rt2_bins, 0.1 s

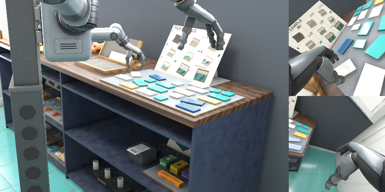R 431 -387 333, 0 -1 -100, 100 0 0, 96, tips 17 -13 122, 29 106 123, 6 107 125, -18 107 121. L 437 420 66, 1 0 -100, -99 11 -1, 56, tips 17 -10 124, 27 -83 125, 6 -83 125, -13 -40 66. Base. Camera -33 -1364 528, 27 91 -33, 96 -28 3

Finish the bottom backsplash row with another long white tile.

0 128 128 128 128 128 128 0 128 128 128 128 128 128 128 128 128 128 128 128 129 126 125 128 128 126 105 128 128 128 128 128 128 128 128 128 128 128 128 128 128 128
